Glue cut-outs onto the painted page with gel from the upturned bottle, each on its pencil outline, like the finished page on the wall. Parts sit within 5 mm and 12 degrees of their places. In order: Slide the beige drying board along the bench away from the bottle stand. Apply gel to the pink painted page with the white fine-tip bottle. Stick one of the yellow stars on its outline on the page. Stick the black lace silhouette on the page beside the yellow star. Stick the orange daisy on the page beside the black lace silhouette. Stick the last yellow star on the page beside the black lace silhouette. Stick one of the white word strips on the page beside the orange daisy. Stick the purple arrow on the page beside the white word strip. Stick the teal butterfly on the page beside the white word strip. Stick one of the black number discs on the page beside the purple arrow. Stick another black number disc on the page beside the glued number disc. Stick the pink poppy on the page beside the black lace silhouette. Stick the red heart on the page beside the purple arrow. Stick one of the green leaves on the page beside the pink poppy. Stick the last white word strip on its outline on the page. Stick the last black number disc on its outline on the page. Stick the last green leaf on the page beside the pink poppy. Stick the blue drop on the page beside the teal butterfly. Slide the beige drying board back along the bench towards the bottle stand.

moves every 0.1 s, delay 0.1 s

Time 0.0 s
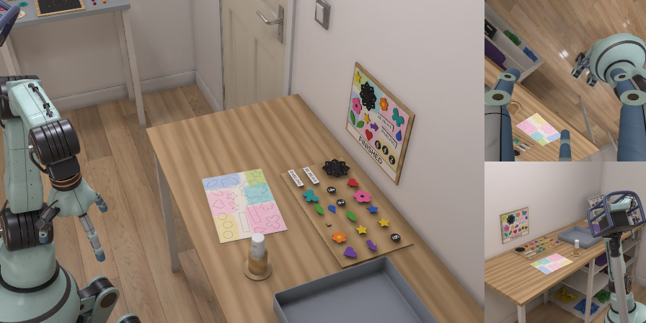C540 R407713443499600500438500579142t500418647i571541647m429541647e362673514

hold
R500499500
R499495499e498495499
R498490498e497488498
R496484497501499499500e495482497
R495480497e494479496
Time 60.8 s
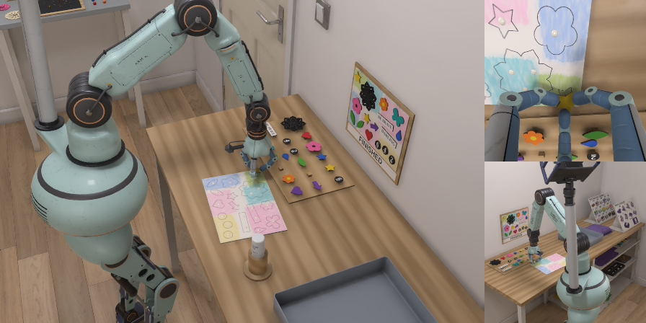C540 R505784572500600500524500597021t500482632i517509633m484508632e465645568

R501504500
R501508500
R501508500
R501506500t500501500i497498498
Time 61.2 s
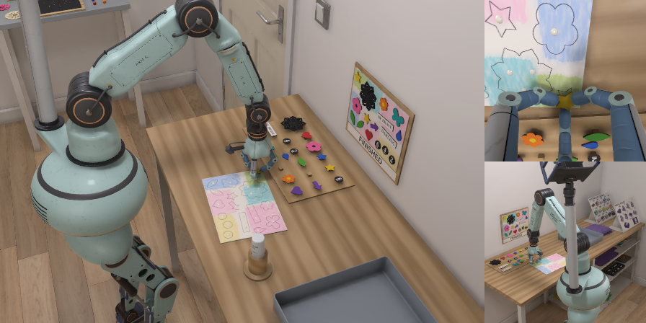C540 R506786572500600500524501597022t500481632i517509633m484509632e466646568

Ri499499499m501500500
Rt500499500i501501500m499501500
Rt500497500i503501500m497502500
Ri502501500
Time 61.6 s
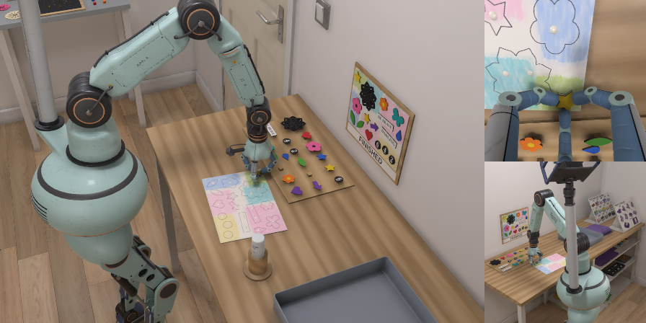C540 R506787572500600500524501597023t500480632i518509633m484509632e467648568

hold
Ri500501500m498501500
Ri500501500
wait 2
R500494500
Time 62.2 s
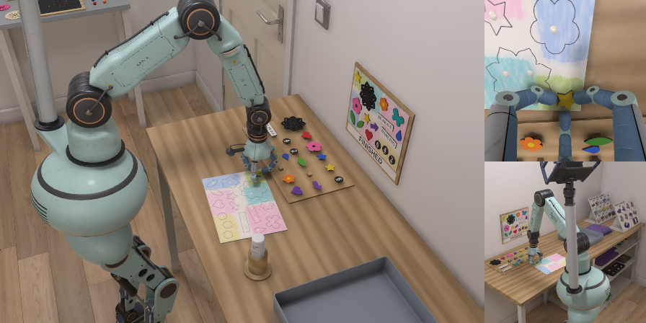C540 R506787572500600500524500597029t500478632i519511633m481511632e467647568

R500487501t500494500i505503500m495503500
R503477506500501500500t500488504i515509509m485509509
R506471514500502500500t500480512i524514513m477514514
R513472527500503500500t500474513i520512511m480512511
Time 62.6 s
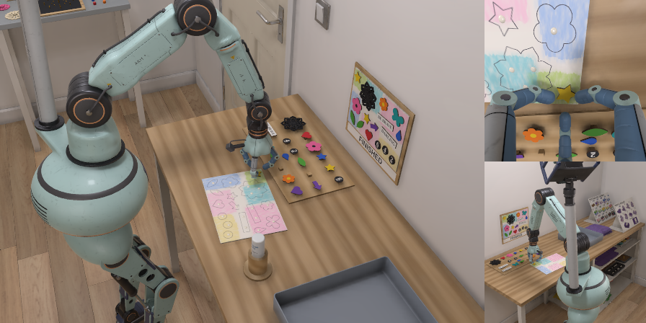C540 R507780573500600500525500597047t500470634i527516638m472516637e463642569

R520478539501503500500i515509506m485509506
R523486545501503500500
R524491547500504500500t500496501
R524495548500504500500t500499500
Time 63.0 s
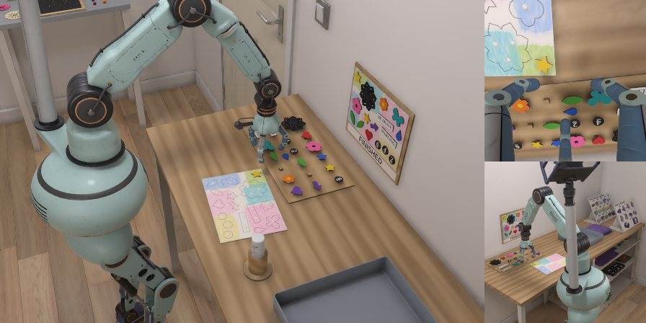C540 R515772590500600500530500595090t500447647i546526647m454527646e462644577

R524498548501505500500t500499500
R524500547501505500500
R524501547500504500500
R524502548500503500500
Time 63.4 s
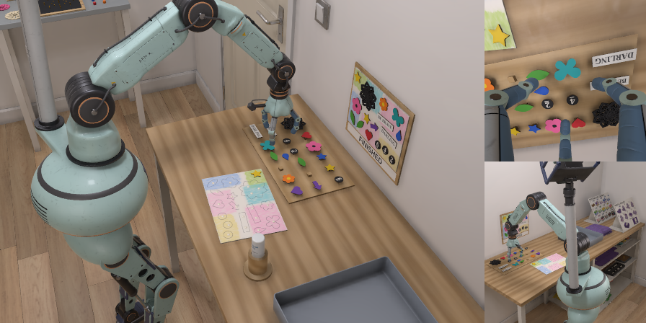C540 R526771610500600500537501593092t500446647i546527647m453527647e466655586

R523504548501504499500
R522507545501503499500
R520510540501502499500
R515514530
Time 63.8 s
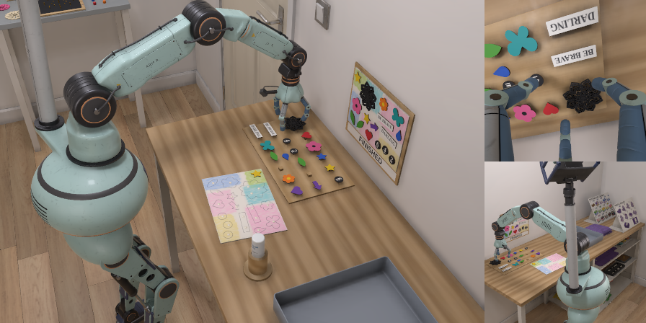C540 R536773630499600499541501591092t500446647i546527647m453527647e469672595

R510515519
R505510508
hold
hold
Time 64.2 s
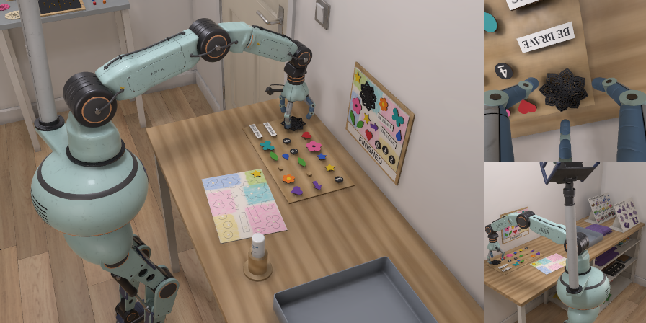C540 R540778637500600500542500591092t500446647i546527647m453527647e471681598

hold
R501506499500501500500
R502512499
R501514499
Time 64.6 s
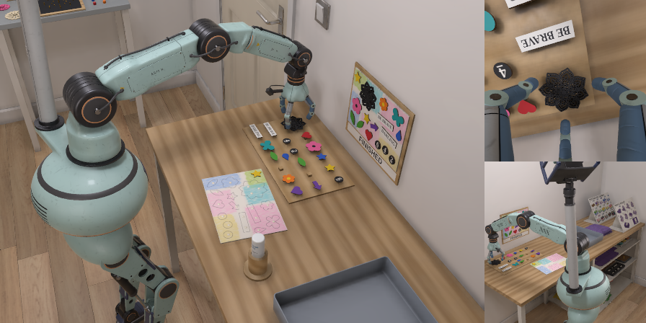C540 R540779637500600500543500590092t500446647i546527647m453527647e471683598

R501511499
R500507500
R500504500
hold
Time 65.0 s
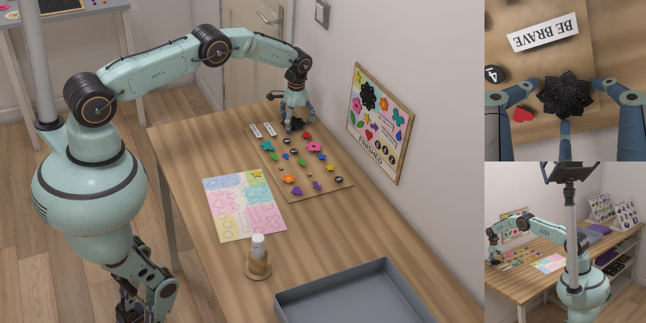C540 R541784637500600500543500590092t500446647i546527647m453527647e472686598

hold
Rt500506500i495497500m505497500
Rt500501500i498499500m502499500
Rt500502500i496498500m503498500
Rt500502500i496498500m503498500
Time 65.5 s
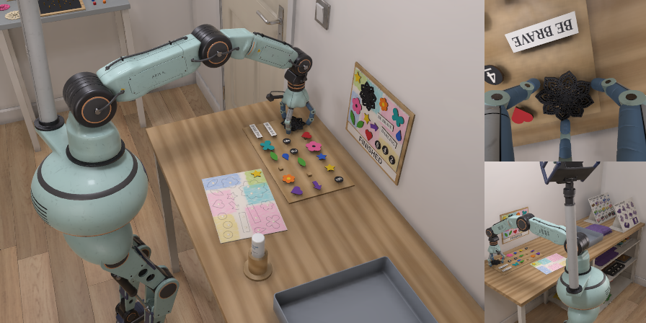C540 R541784637500600500543500590087t500449647i545526647m456526647e472686598

hold
Rt500503500m503498500
Rt500503500i497498500m503498500
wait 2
R500491500
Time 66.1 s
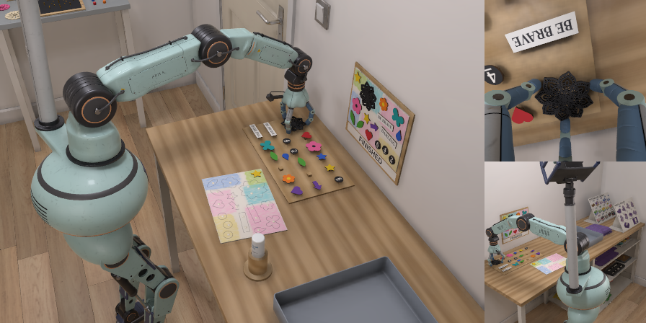C540 R541784637500600500543500590083t500450647i543525647m458524647e472686598

R499482498
R494478488m502499500
R488479475500501500500t500502500i498499500
R483482462
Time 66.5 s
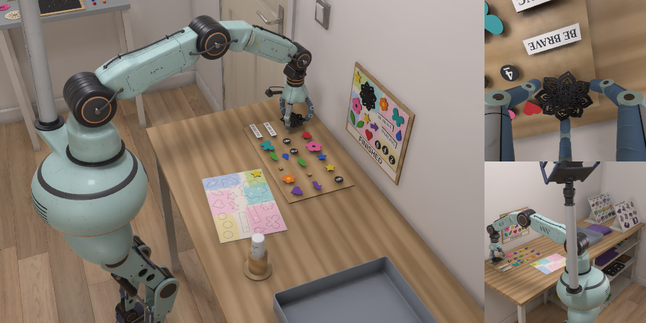C540 R538776631501600500543500590083t500450647i542525647m458525647e470673595

R480487453500502501500
R478490450
R478492449499502500500
R478494450499502500500
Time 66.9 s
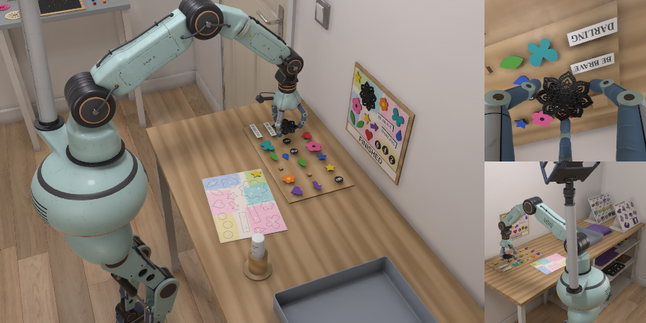C540 R529771611501600501545499589083t500450647i542525647m458525647e466654585

R477495450499502501500
R477496450499502501500
R477497449500502501500
R478498449500502501500
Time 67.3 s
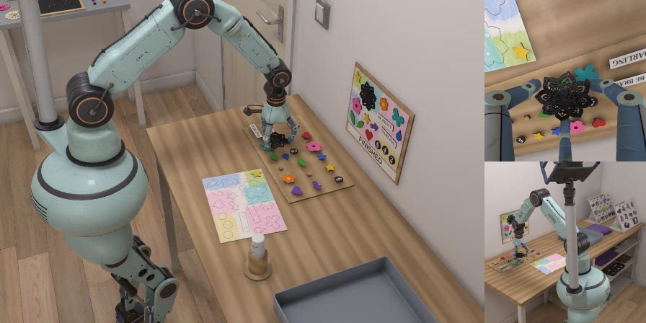C540 R518769589500600501548499588083t500450647i542525647m458525647e461642574

R478500450499502500500
R478503450499502500500
R478507451499502501500
R479513454499502501500
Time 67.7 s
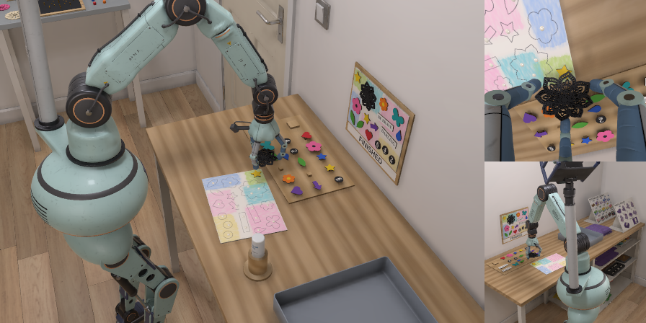C540 R508770567500600501550499586083t500450647i542525647m458525647e459636564

R482520460
R488524474
R494523487
R498514495
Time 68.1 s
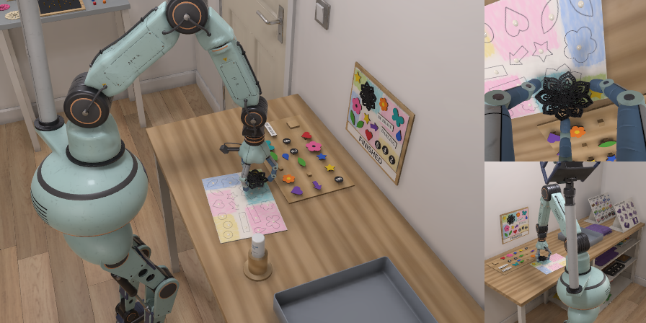C540 R502780555500600500551500586083t500450647i542525647m458525647e463640558

hold
hold
hold
R500504501500501500500
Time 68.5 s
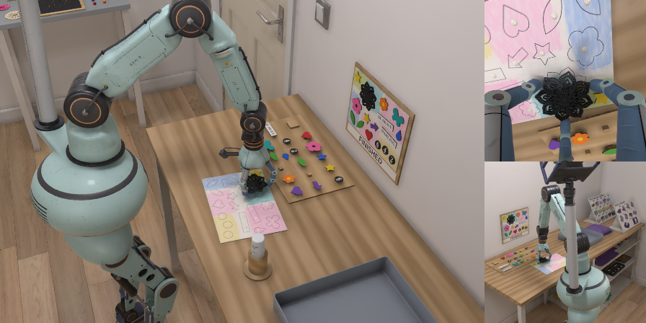C540 R502781555500600500551500586083t500450647i542525647m458525647e464641558

R500508501
R500509500
R500506500t500501500i499499500m501499500
hold
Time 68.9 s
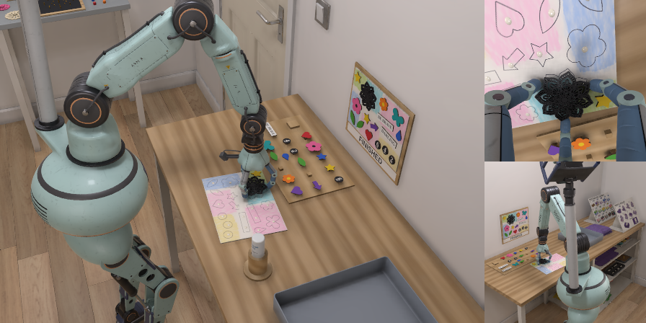C540 R502784555500600500552500585083t500450647i542525647m458525647e465643558

Rt500499500i501501500m499501500
Rt500497500i503502500m497502500
Rt500496500i504502500m496502500
hold
hold
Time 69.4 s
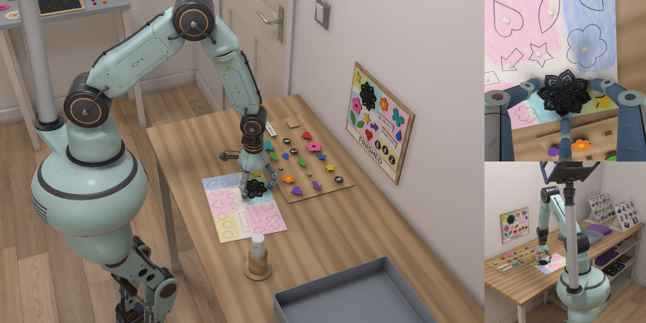C540 R502784555500600500552500585090t500447647i546527647m455526647e465643558

hold
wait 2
R500495500
R501488500t500506500i495497500m505497500
R510480503500502500500t500512498i490494498m510494497
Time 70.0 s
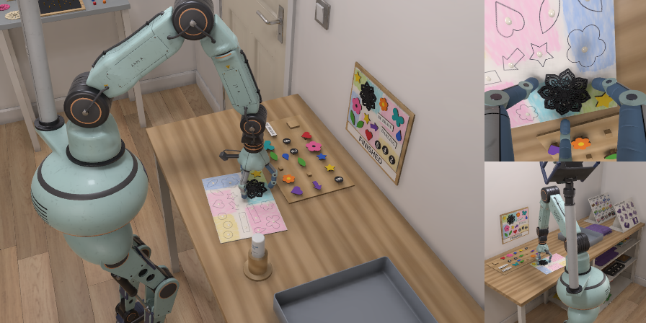C540 R502782555500600500552500585090t500447647i546527647m454526647e464641558

R522476506500504500500t500512497i490494497m510494496
R536483510500505500500t500511493i490494492m510494492
R546492512500507500500t500511490i488493487m512493488
R548502513500507500500t500511489i490494489m510494490
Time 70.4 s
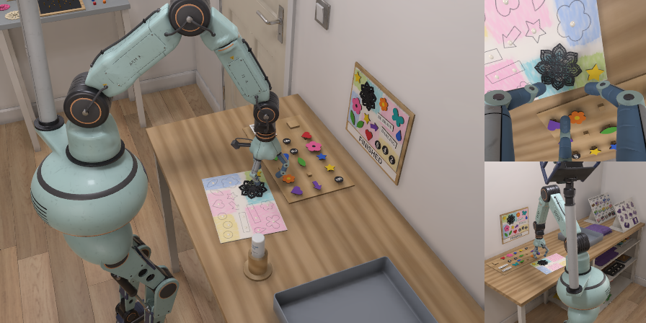C540 R516774559500600500558500581058t500463640i532518639m469518639e465642559

R544509512500506500500t500507496i500500501m500500501
R531515509500504499500t500498501i503502504m498501503
R517518505501502499500t500498501i498499498m502499498
R507512502501501499500t500499498i497498495m502499495
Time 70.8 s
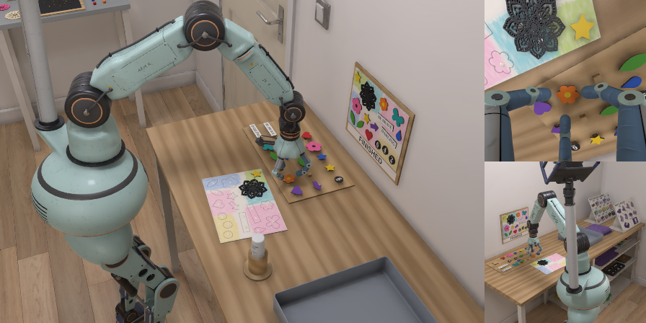C540 R530780562499600500564501577052t500466637i530517638m471517637e472654561

R501504500t500504496m502499496
Rt500503497i502501500m498501500
Ri499500499m501499499
Rt500501499i498499499m502499499
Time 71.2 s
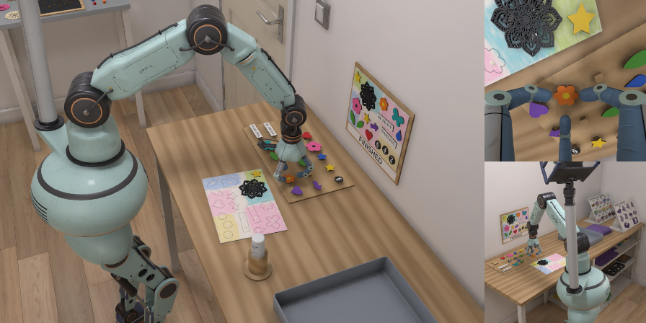C540 R531781562500600500564500577047t500470633i527516634m473516633e473654561

Rt500498502i499499499m501499499
R500501500t500501500i499499500m501499500
R500505500t500499500i497498499m503499499
R500509501t500502498i495497498m505497498
R499510501t500501499i499500500m501500500
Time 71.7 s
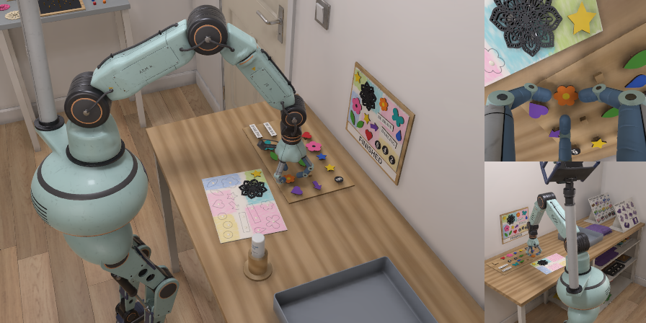C540 R531782562500600500564500577043t500470633i525514632m475514632e473656561

R499508500i501501501m499501501
R500505500500501500500
hold
R500501500
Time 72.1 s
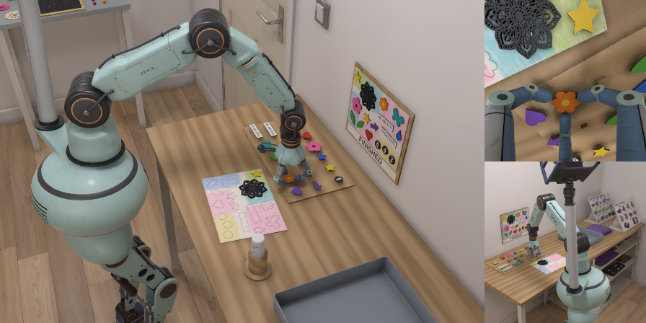C540 R531785562500600500564500577041t500471632i524514633m476514632e474657561

Rt500507500i495497500m505497500
Rt500513501i489494500m510494500
Rm510494500
Rt500499500i498499499m501499499
